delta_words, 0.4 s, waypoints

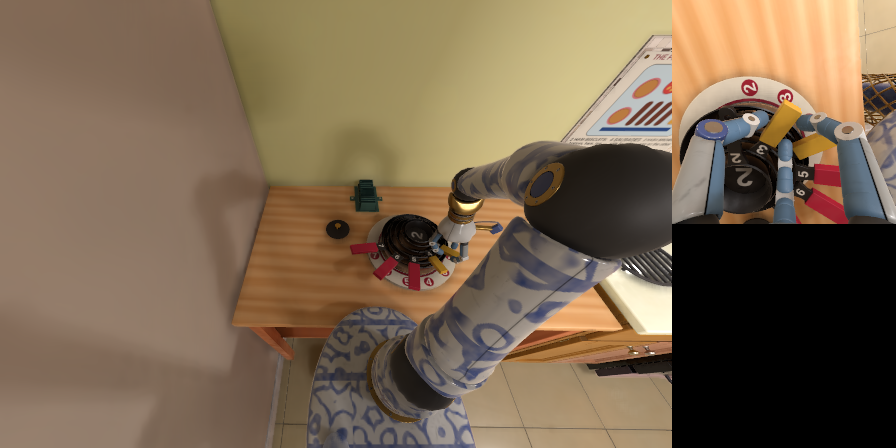R 344 585 355, 17 98 -10, -71 5 -71, 34, tips 0 -29 146, 19 14 145, -19 13 145. Base. Head 0 52. Camera 707, 0 78 62, 100 0 0

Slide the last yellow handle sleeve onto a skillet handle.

R up 8 tipaway 0 open 8t500499501i505501501m494502502 B500500500
